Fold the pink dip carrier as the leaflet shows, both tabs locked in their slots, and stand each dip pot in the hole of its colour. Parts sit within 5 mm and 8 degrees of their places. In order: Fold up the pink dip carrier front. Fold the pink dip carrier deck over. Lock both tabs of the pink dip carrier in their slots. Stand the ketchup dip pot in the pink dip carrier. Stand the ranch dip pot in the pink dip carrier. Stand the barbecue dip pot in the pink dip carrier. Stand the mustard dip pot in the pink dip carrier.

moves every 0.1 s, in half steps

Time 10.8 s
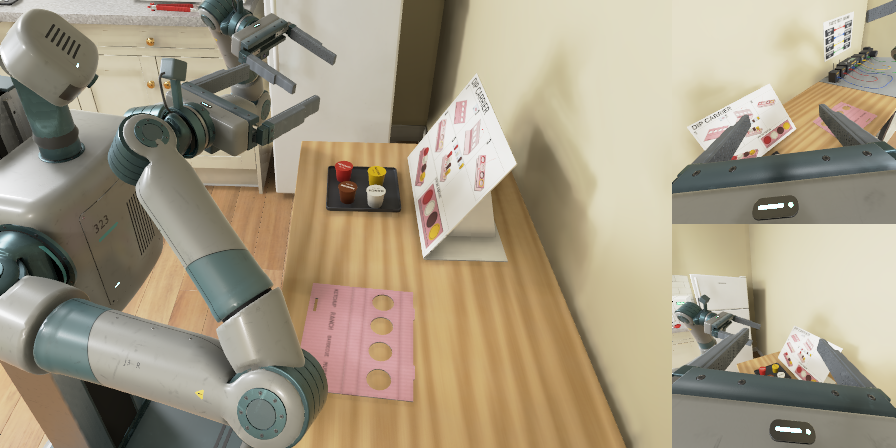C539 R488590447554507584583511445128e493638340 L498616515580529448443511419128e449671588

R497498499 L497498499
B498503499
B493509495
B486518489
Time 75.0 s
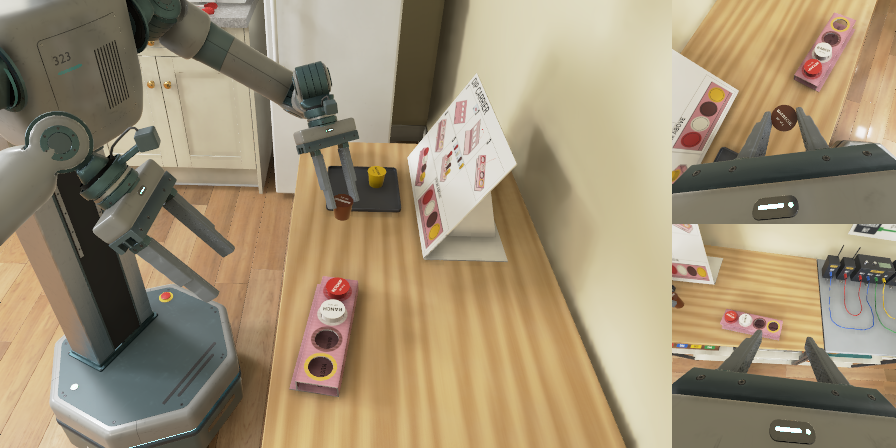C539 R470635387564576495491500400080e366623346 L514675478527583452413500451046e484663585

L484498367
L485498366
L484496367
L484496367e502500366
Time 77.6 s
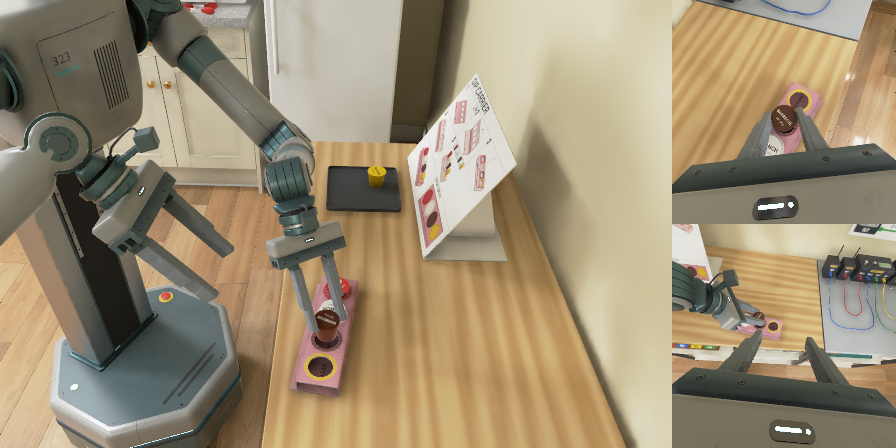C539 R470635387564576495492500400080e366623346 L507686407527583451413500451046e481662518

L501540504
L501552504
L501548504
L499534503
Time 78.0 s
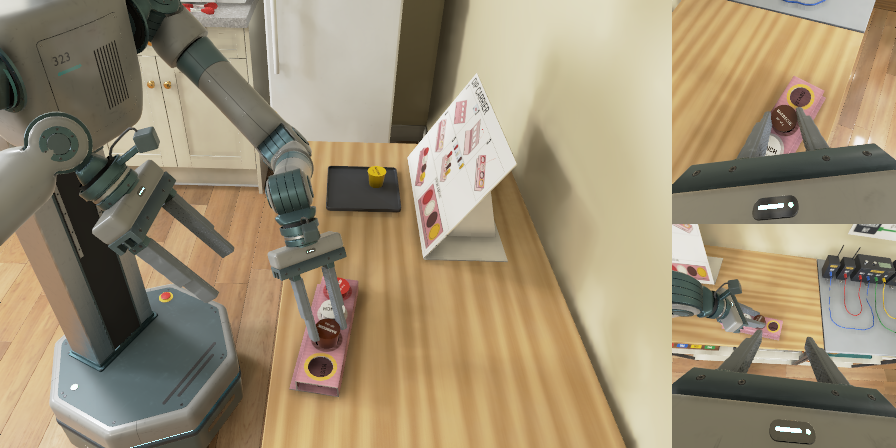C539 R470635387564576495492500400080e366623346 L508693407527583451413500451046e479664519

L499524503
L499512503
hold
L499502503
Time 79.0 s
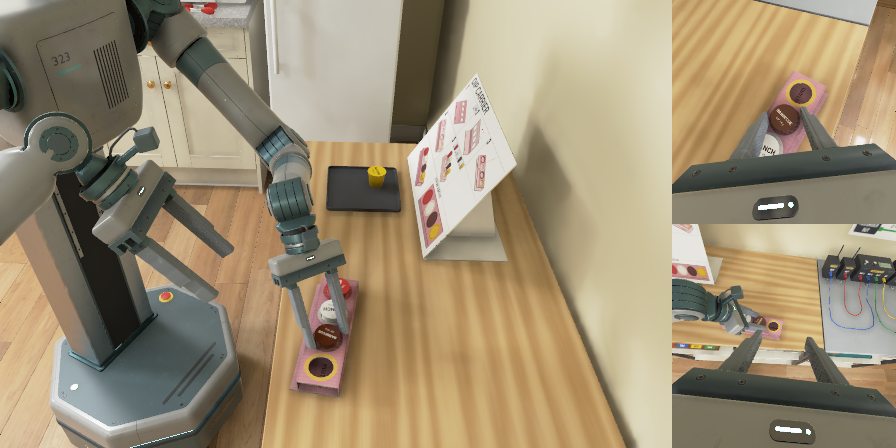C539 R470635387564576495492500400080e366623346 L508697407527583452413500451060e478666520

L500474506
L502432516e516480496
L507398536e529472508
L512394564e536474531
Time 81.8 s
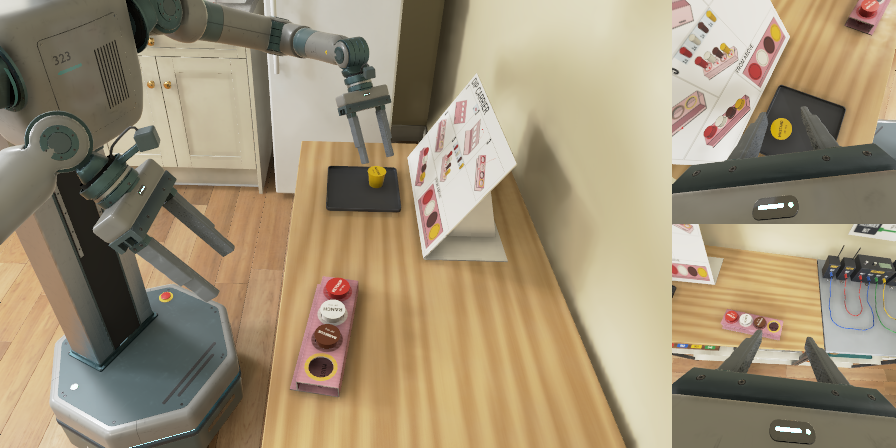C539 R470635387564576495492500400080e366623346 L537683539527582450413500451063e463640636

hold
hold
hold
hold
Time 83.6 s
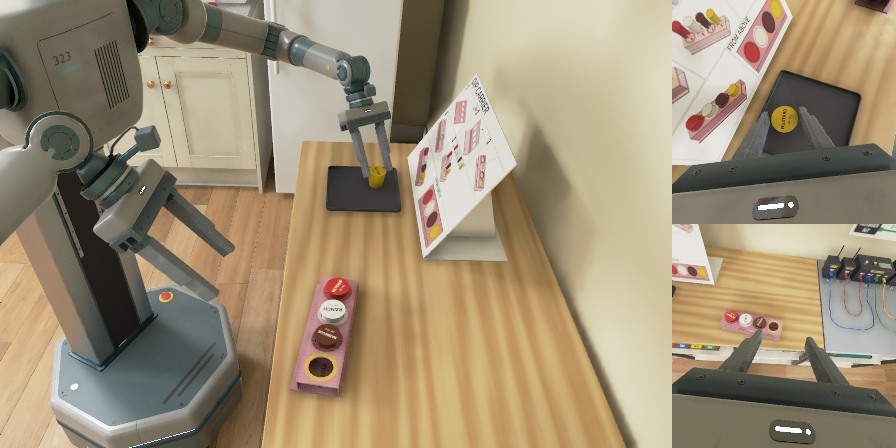C539 R470635387564576495492500400080e366623346 L538695541527582450412500452054e460644636

L498500501500500500497
L498498501500500500497
L498498501500500500497
L498498501500500500497
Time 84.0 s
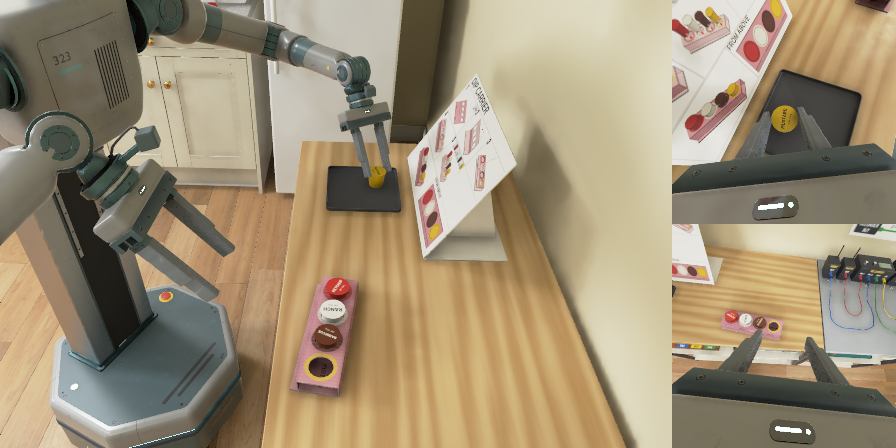C539 R470635387564576495492500400080e366623346 L538696541527582450412500452048e460645636

L498498501502500499497
L497498499502500499497
hold
L497498499500500500497
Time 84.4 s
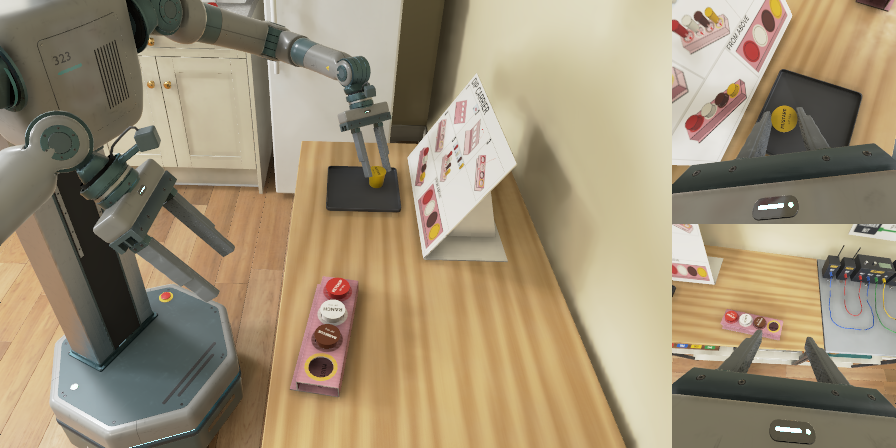C539 R470635387564576495492500400080e366623346 L538696541527582450412500452046e460645636

L496474495500500500497
L495432487500500500497
L491398471499500498497
L486388452
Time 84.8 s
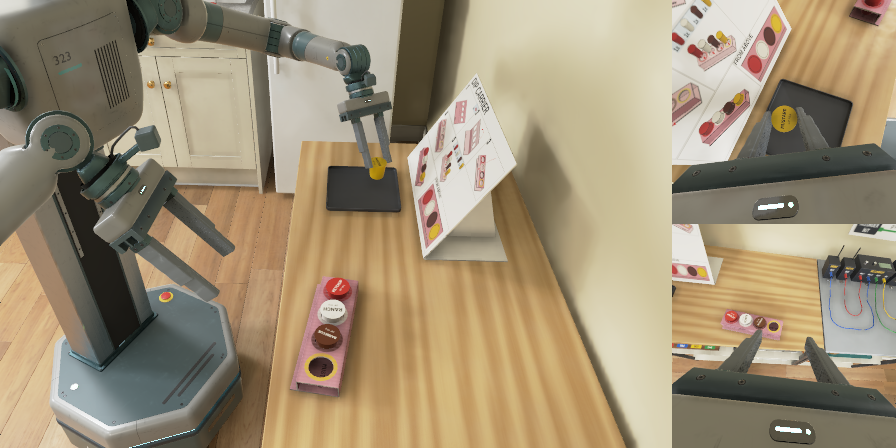C539 R470635387564576495491500400080e366623346 L537685538528582450412500452046e463642636

L480406424500500500497
L474434399
L471462380
L470482370
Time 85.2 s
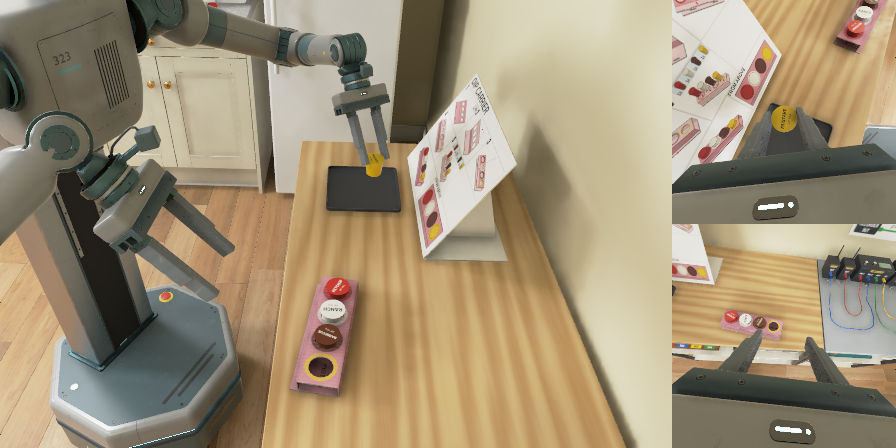C539 R470635387564576495491500400080e366623346 L534675522527583451412500452046e472645626

L468492367
L466494367
L466496367
L468496367
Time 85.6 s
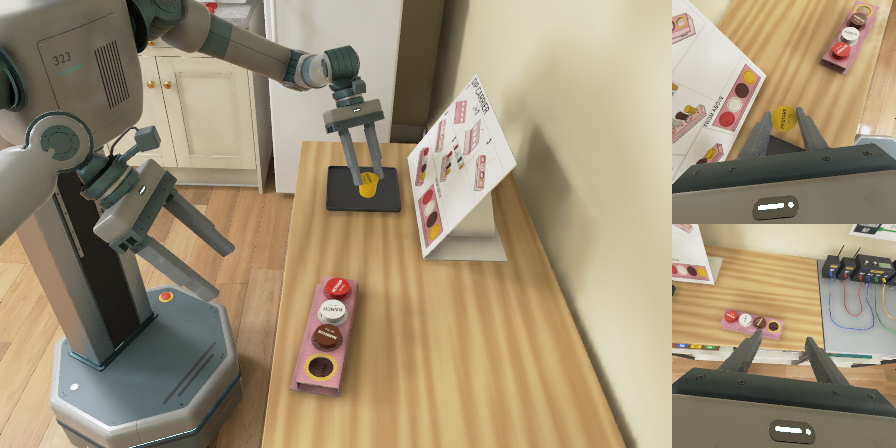C539 R470635387564576495491500400080e366623346 L529674502527583451412500452046e481654607

L468498367
L468498367
L466498367e525532364
L466496367
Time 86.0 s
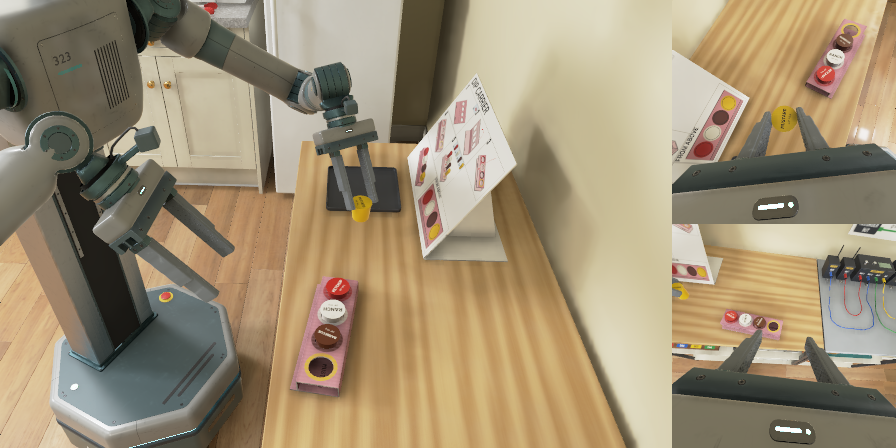C539 R470635387564576495491500400080e366623346 L524675477527582450412500452046e487660585

L466496367
L469496368
L469496368
L467498369
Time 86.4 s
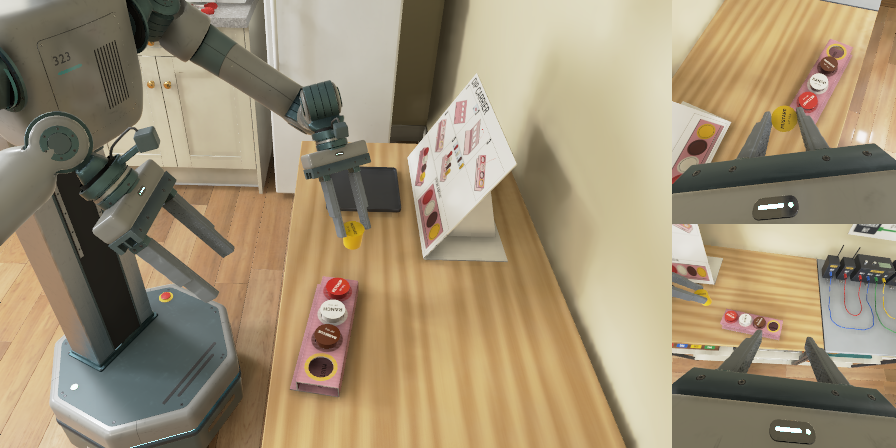C539 R470635387564576495491500400080e366623346 L520674457527583451412500452046e490662563

L467498369
L467496369
L467496369e486492373
L467496369
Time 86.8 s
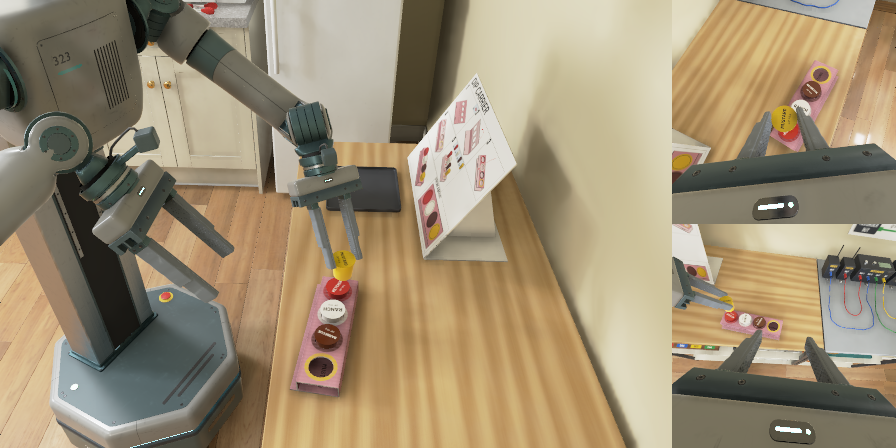C539 R470635387564576495491500400080e366623346 L514674432527583451412500452046e489661542

L470498370
L470500370
L470504372
L469512373
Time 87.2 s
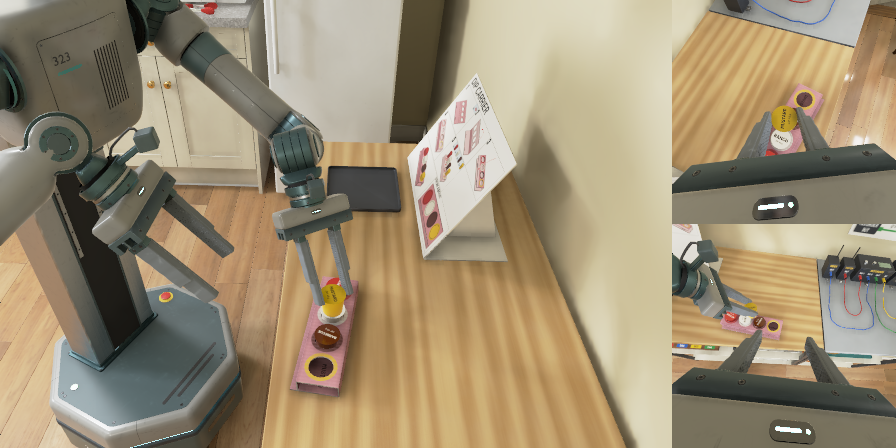C539 R470635387564576495491500400080e366623346 L509675410527583451412500452046e486657521

L470532381
L474558392e468482422
L481562422e476488447
L490542457e487492471
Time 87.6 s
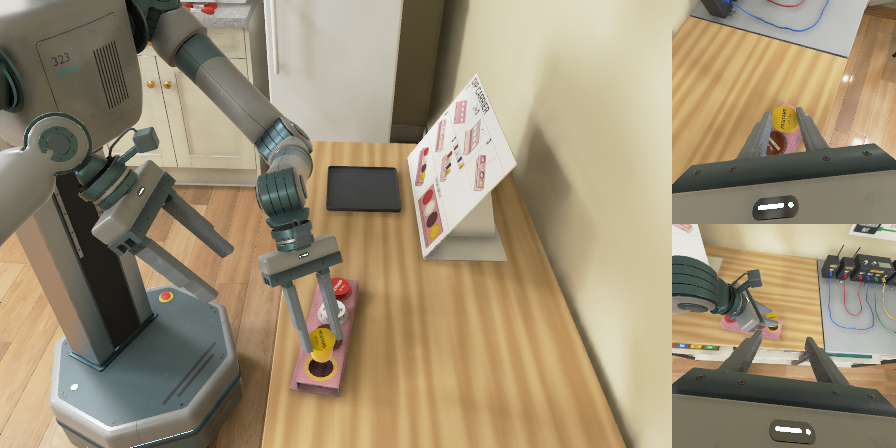C539 R470635387564576495491500400080e366623346 L505684392527583451412500452046e481654507

L496518484
hold
hold
hold
hold
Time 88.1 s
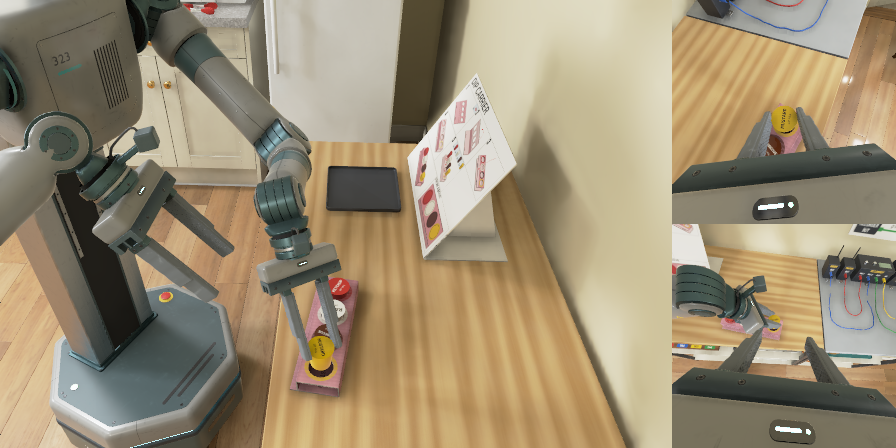C539 R470635387564576495492500400080e366623346 L505685391527582450412500452046e480654506

hold
hold
L502496506
hold
hold
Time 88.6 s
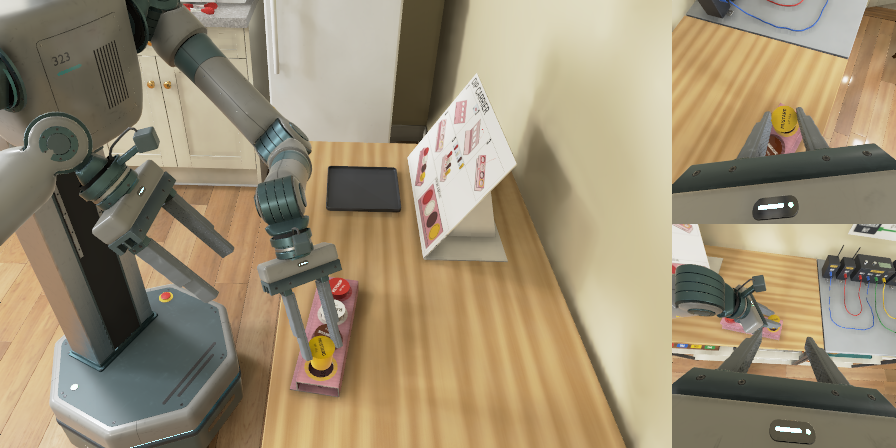C539 R470635387564576495492500400080e366623346 L506685391527582450412500452046e480654506

hold
hold
L497520503
L497542503
L497554503
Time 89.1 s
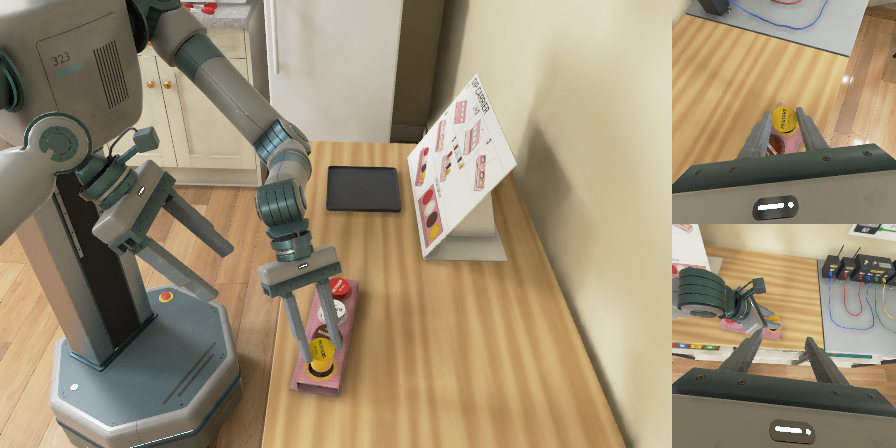C539 R470635387564576495492500400080e366623346 L505688391527582450412500452046e480655507

L499548503
L499536503
L499524503
L499512503
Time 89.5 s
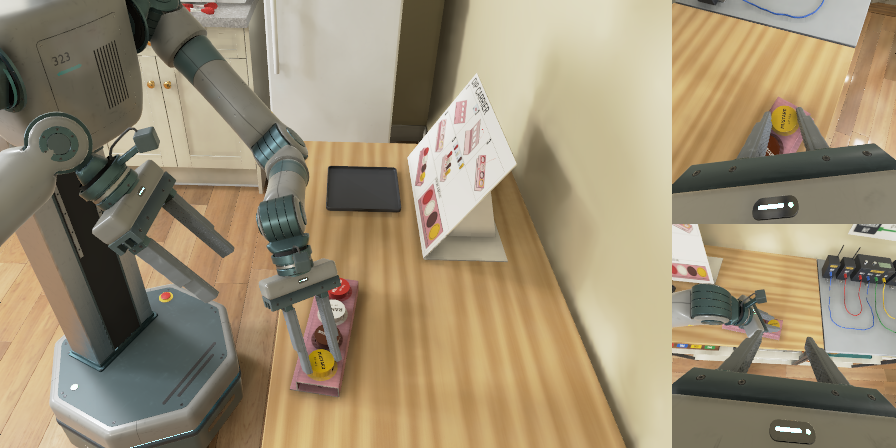C539 R470635387564576495492500400080e366623346 L505695391527582450412500452046e478658508

hold
hold
L499502503500500500514
hold
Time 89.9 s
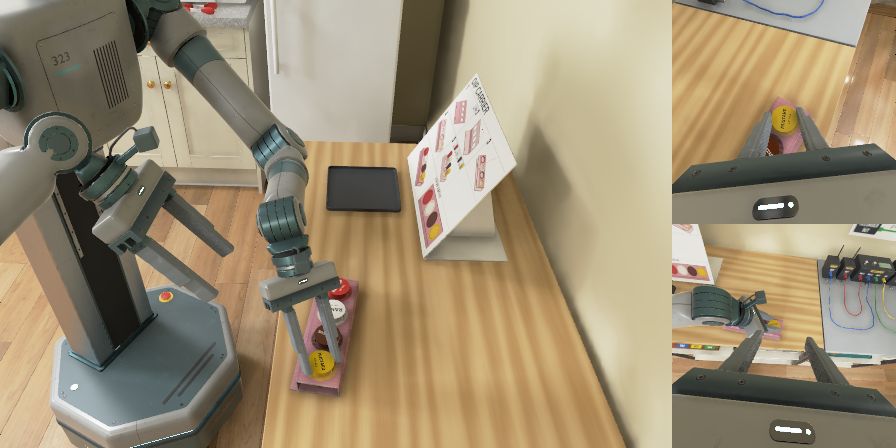C539 R470635387564576495492500400080e366623346 L505696391527582450412500452050e478658508

hold
hold
L497490503
L498458505
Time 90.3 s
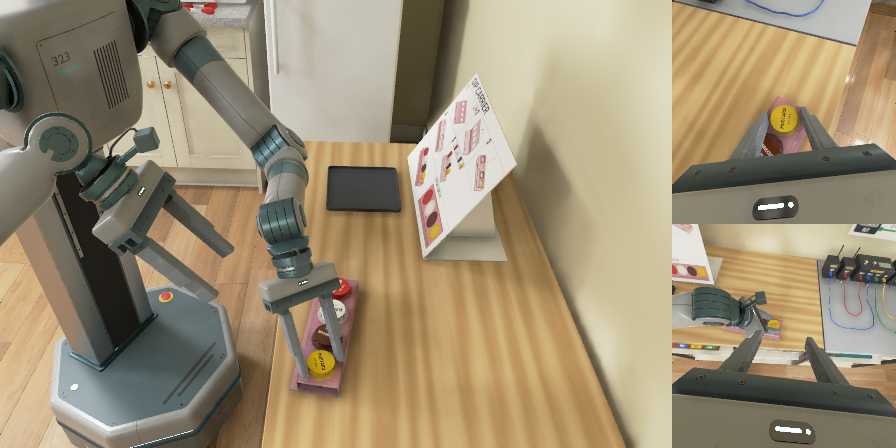C539 R470635387564576495492500400080e366623346 L505696391527582450412500452060e478659508

L497424508500500500519
L489400521
L478398538500500500518
L465412560
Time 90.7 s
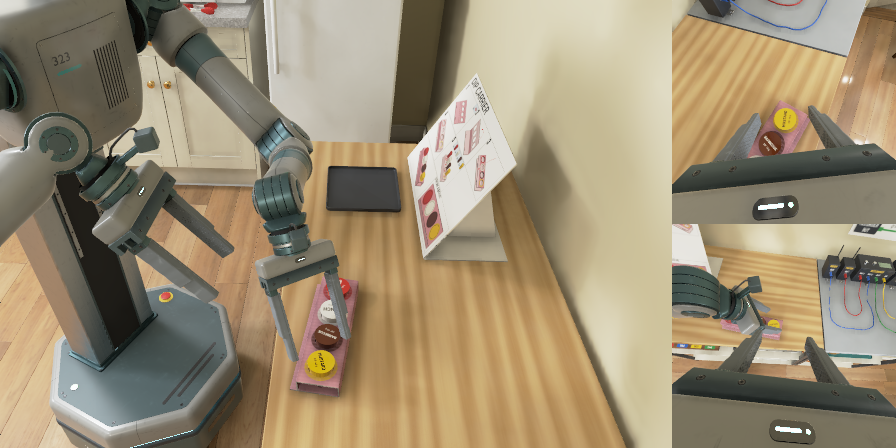C539 R470635387564576495492500400080e366623346 L504683394527582450412500452089e481654509

L459424578
L454436588
L454444586e534490549
L465462565e529484538
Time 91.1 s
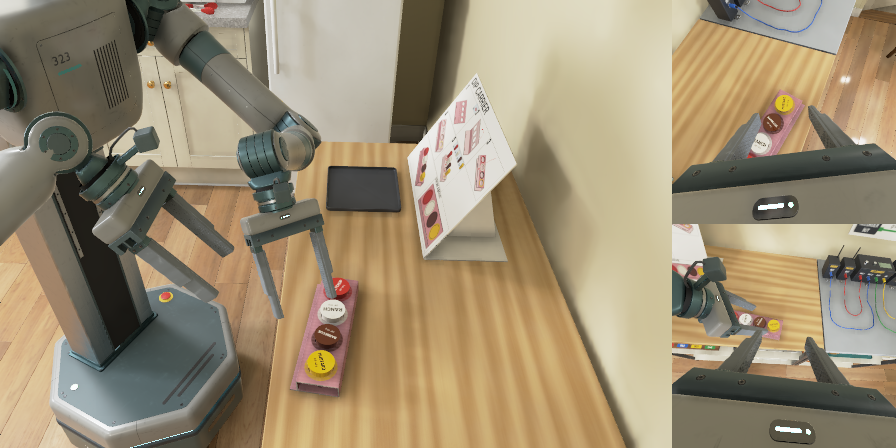C539 R470635387564576495492500400080e366623346 L497671407528582449412500452089e486654516

hold
L491492516
hold
hold
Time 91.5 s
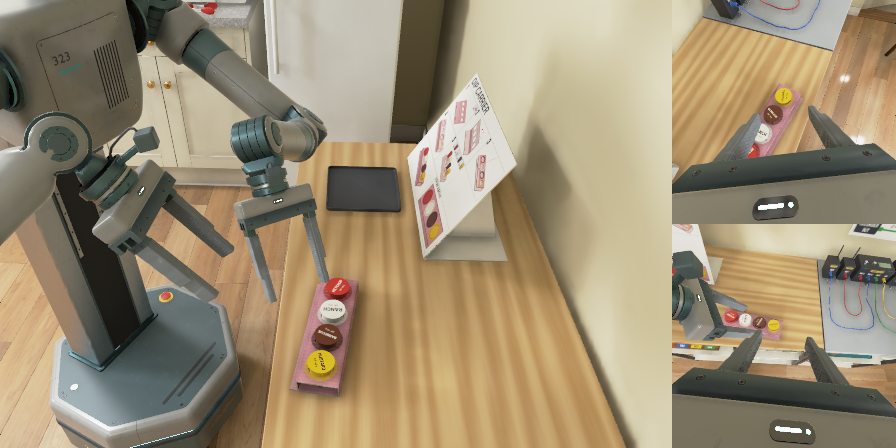C539 R470635387564576495492500400080e366623346 L494669411528582450412500452089e488652519

hold
L499498503
hold
hold
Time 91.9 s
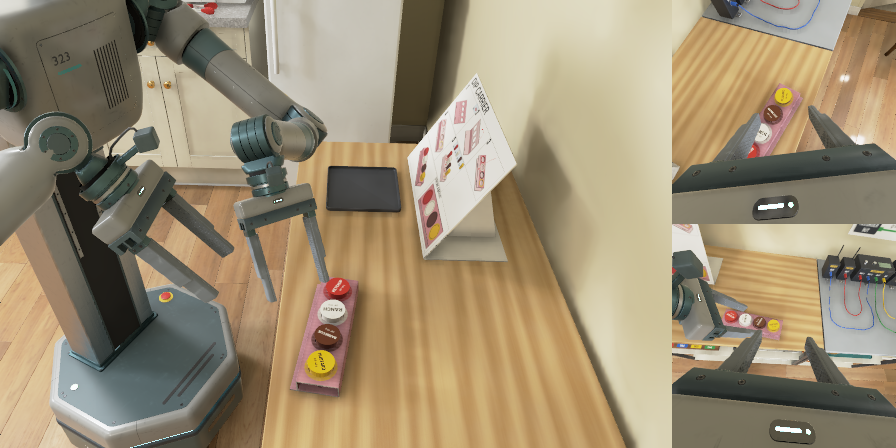C539 R470635387564576495492500400080e366623346 L494669411527582450412500452089e488652519

hold
hold
hold
hold
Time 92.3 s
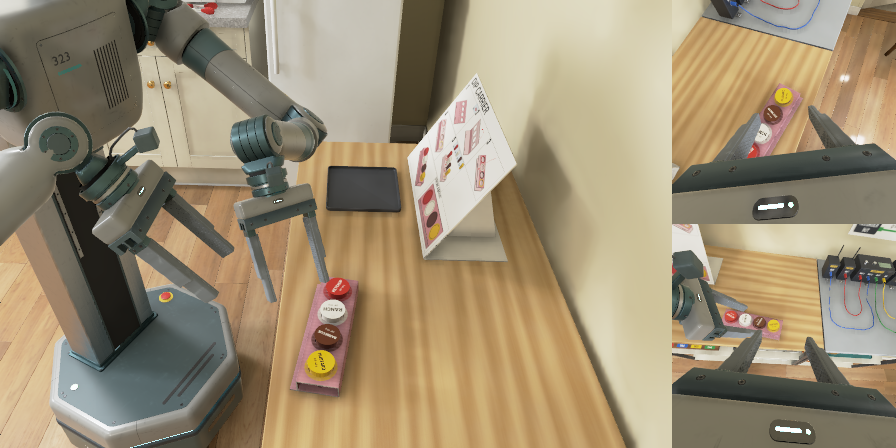C539 R470635387564576495492500400080e366623346 L494669411527582450412500452089e488652519

done
